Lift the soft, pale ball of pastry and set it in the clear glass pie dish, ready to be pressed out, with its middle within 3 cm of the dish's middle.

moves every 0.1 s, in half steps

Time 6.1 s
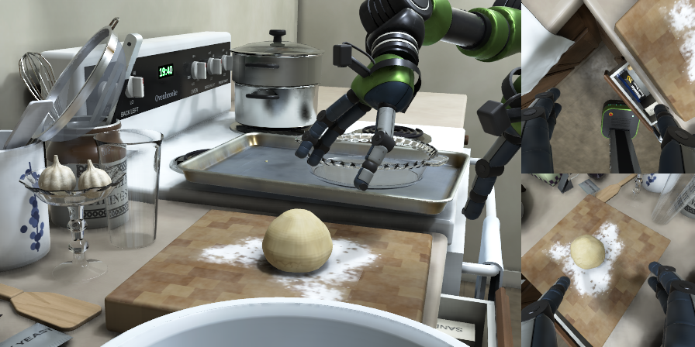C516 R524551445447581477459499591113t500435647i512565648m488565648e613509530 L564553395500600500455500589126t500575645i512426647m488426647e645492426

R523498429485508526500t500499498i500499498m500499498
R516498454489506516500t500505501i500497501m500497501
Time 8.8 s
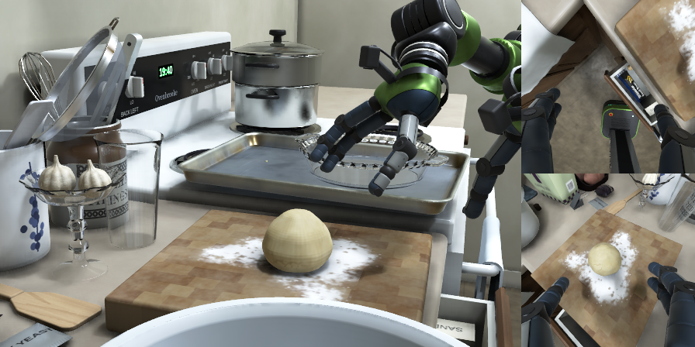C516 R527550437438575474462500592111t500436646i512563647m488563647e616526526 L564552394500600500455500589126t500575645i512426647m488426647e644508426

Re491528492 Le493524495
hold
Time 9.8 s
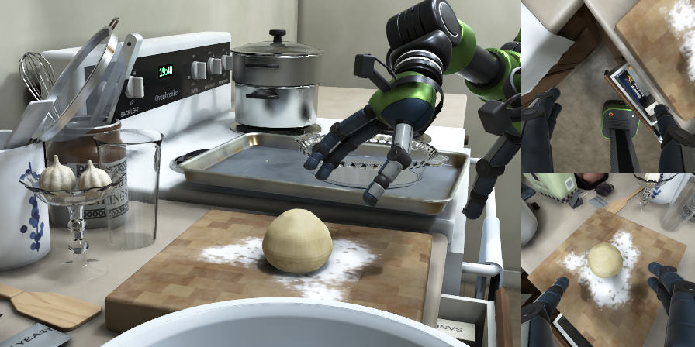C516 R524553435439575475462500592111t500436646i512563647m488563647e614530524 L564552394500600500455500589126t500575645i512426647m488426647e644513425

R445574468t500503500i500497500m500497500
R443578467503498496500t500505501i500497501m500497501
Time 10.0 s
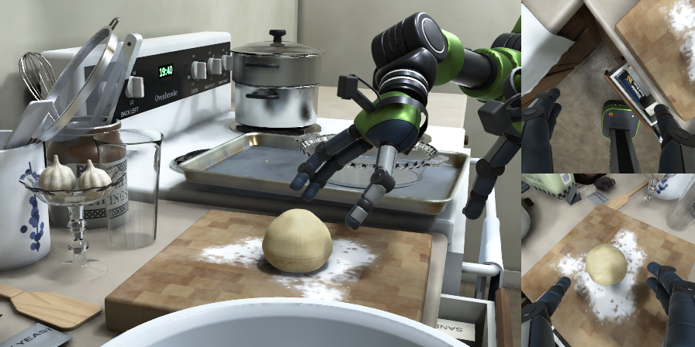C516 R519560432440576475462500592106t500438646i512561647m488561647e611526522 L564552394500600500455500589126t500575645i512426647m488426647e644513425

R448572472t500511501i500492501m500492501
R459556480t500501500i500500499m500500499
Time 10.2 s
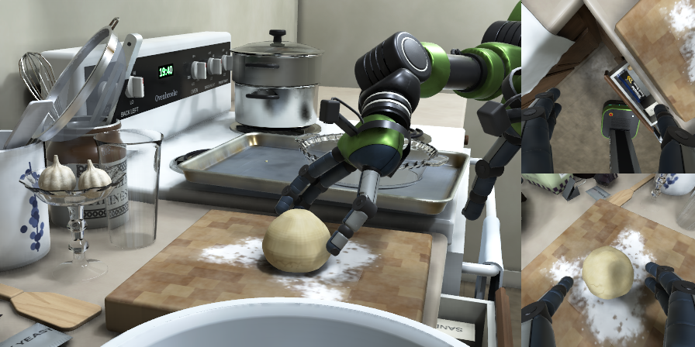C516 R515565430440576475461499592102t500441647i512560648m488560648e607521519 L564553394500600500455500589126t500575645i512426647m488426647e644513425

R472540489t500507500i500495500m500495500
R484522497t500497499i500501499m500501499
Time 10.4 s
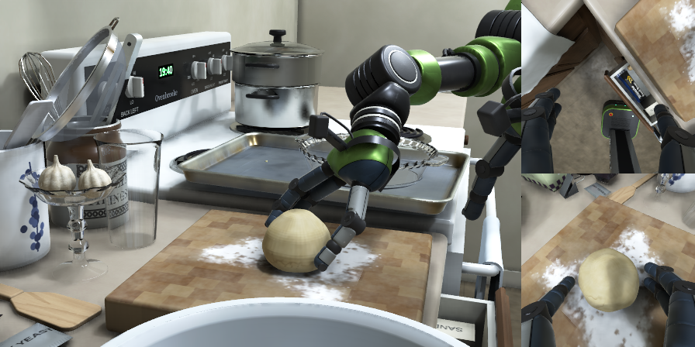C516 R512570428440576475461499592096t500444647i512558647m488558647e603516517 L564553394500600500455500589126t500575645i512426647m488426647e644513425

R494510501t500504500i500497500m500497500
Rt500496499i500501499m500501499
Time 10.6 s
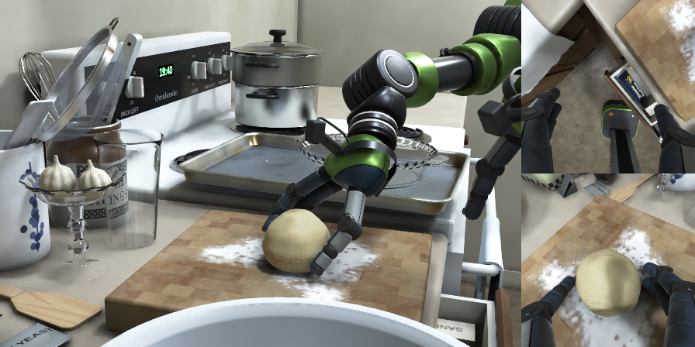C516 R511571428440576475461499592095t500445646i512557647m488557647e602515516 L564553394500600500455500589126t500575645i512426647m488426647e644513425

Rt500502499i500498499m500498499
Rt500510499i500490499m500490499
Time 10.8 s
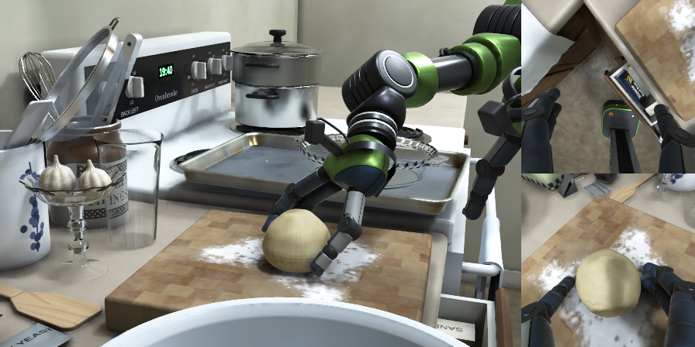C516 R511571428440576475461499592096t500444646i512557647m488557647e602514516 L564553394500600500455500589126t500575645i512426647m488426647e644513425

Ri500488500m500488500
Rt500501500i500499500m500499500
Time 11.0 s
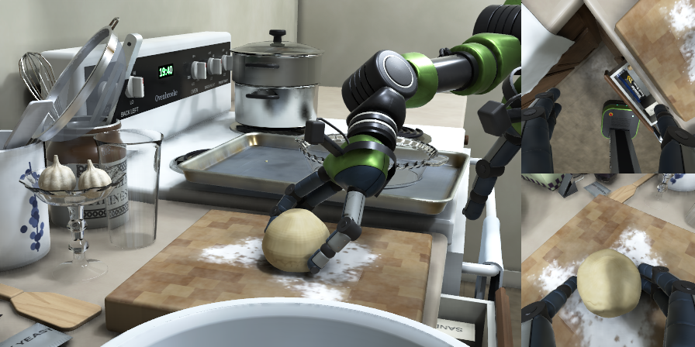C516 R511571428440576475461499592081t500451645i512549646m488549646e602514516 L564553394500600500455500589126t500575645i512426647m488426647e644513425

Rt500507500i500494500m500494500
Rt500517499i500487500m500487500
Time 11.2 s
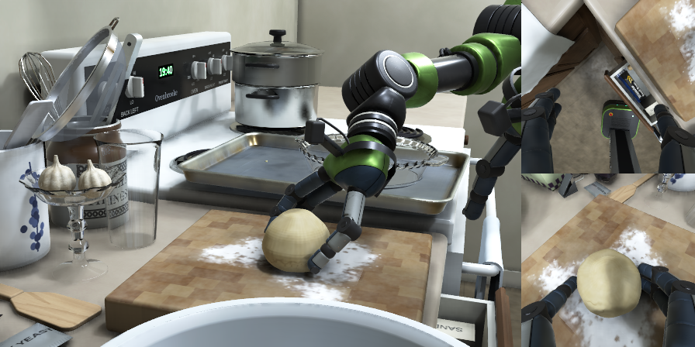C516 R511571428440576475461499592078t500452646i512548646m488548646e602514516 L564553394500600500455500589126t500575645i512426647m488426647e644513425

Rt500528496i500478498m500478498
Rt500526495i500479498m500479498
